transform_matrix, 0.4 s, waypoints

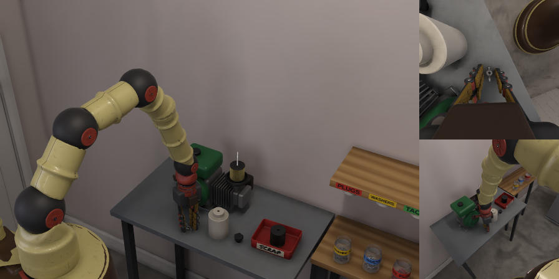R 590 49 22, 0 0 -100, -97 25 0, 30. Camera -454 -1113 1483, 58 58 -57, 70 -71 -1
matrix: -0.246 -0.969 -0.004 0.590 -0.969 0.246 -0.004 0.049 0.005 0.003 -1.000 0.022; gripper: 0.030

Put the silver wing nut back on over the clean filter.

gripper: 0.007
